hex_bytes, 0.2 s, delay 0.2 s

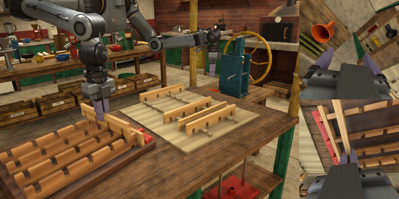R -177 321 698, 0 100 0, -70 0 -71, 11. L 352 367 1335, 0 100 0, -29 0 -96, 94. Base. Camera 435, -2 36 93, 100 6 0

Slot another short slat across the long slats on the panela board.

8008018A4800800800FEF800800800800800800000800800800
